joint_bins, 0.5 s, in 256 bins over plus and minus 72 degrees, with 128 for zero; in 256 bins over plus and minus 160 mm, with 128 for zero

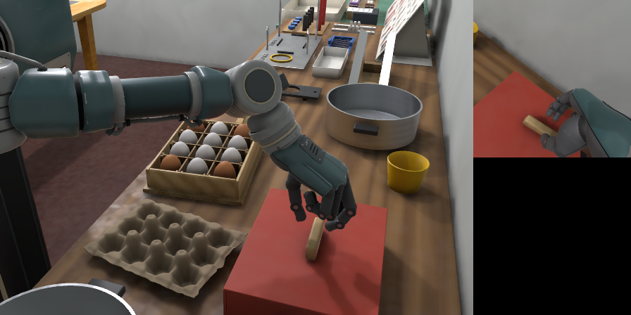R joints 98 40 -101 84 -112 59 -127, 685 -155 130, 0 1 -100, 100 -1 0, 30, tips 15 25 124, 24 69 125, 6 69 125, -10 40 66, -22 39 60. Torso joints 661. Base. Camera 751 -740 566, -27 82 -50, 95 31 0

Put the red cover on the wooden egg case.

124 127 126 127 124 124 129 53 128 132 127 128 124 128 128 125 128 128 128 128 128 128 128 128 128 128 128
